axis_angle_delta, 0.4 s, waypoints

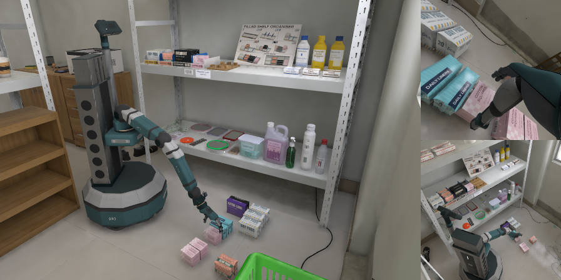R 627 -324 110, 5 6 -100, 80 -61 0, 96, tips 15 -16 121, 21 109 122, 4 110 124. Base. Camera 683 -1653 1253, -4 92 -40, 100 4 -1

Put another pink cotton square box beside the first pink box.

position: 0.0 0.0 -3.9; rotation: -0.70 0.42 -0.58 0.2; thumb: 0.0 0.0 0.1; index: 0.0 0.0 0.0; middle: 0.0 0.0 0.0
base: 0.0 0.0 0.0
